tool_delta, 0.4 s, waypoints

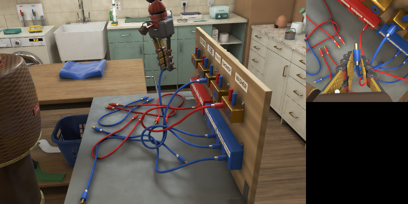R 44 353 1046, 16 99 5, 69 -7 -72, 16. Base. Camera 664, -2 44 90, 100 4 0

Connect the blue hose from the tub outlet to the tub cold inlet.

R540494518490515564484 B500500500
